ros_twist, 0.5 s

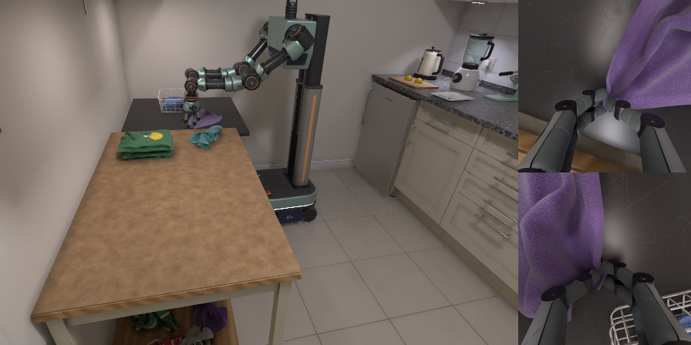R 614 -113 -22, 7 4 -100, 97 -22 6, 0, tips 0 -13 144, 12 2 146, -12 2 146. L 633 100 -21, 7 -4 -100, -95 -30 -6, 0, tips 0 11 145, 12 -4 147, -12 -3 146. Base. Camera 723 1762 632, -26 -83 -50, -96 27 5

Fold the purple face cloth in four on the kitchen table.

right_twist: {linear: {x: 0.040, y: 0.004, z: 0.084}, angular: {x: 0.04, y: 0.02, z: 0.27}}
right_gripper: {position: 0.000}
right_thumb: {thumb_x: 0.000, thumb_y: 0.000, thumb_z: 0.000}
right_index: {index_x: 0.000, index_y: 0.000, index_z: 0.000}
right_middle: {middle_x: 0.000, middle_y: 0.000, middle_z: 0.000}
left_twist: {linear: {x: -0.022, y: 0.005, z: 0.085}, angular: {x: -0.03, y: 0.03, z: -0.19}}
left_gripper: {position: 0.000}
left_thumb: {thumb_x: 0.000, thumb_y: 0.000, thumb_z: 0.000}
left_index: {index_x: 0.000, index_y: 0.000, index_z: 0.000}
left_middle: {middle_x: 0.000, middle_y: 0.000, middle_z: 0.000}
cmd_vel: {linear: {x: 0.000, y: 0.000}, angular: {z: 0.000}}
